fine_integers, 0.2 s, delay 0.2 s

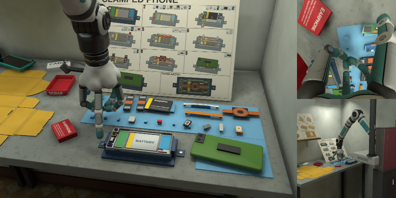R 570 96 37, 0 0 -100, 69 -72 0, 3, tips 0 -9 133, 102 -33 138, 7 8 133, -7 7 133, -102 -33 138. Base. Camera 81 -281 485, 74 37 -57, 42 -91 -4
57041,9612,3670,-29144,-11649,-19,346,0,-911,13254,10186,-3305,13768,688,789,13267,-658,702,13289,-10188,-3293,13813,0,0,0

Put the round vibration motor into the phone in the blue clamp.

54426,2876,4354,-29141,-11648,-3,0,0,-775,13120,10255,-3365,13743,469,650,13080,-434,609,13108,-10266,-3301,13749,-2,-1,0
